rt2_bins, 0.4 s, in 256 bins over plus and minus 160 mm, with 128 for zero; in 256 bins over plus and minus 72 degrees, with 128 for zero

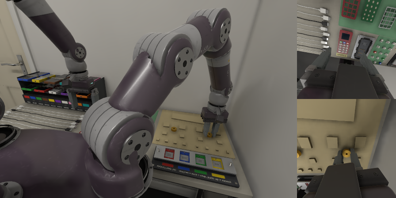R 432 -451 20, -1 0 -100, 15 -99 0, 26. L 332 92 144, 0 0 -100, 0 -100 0, 94. Base. Camera -128 -286 438, 88 19 -44, 22 -98 1

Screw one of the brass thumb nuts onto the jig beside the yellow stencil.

0 122 127 141 128 128 129 204 128 128 128 128 128 128 0 128 128 128
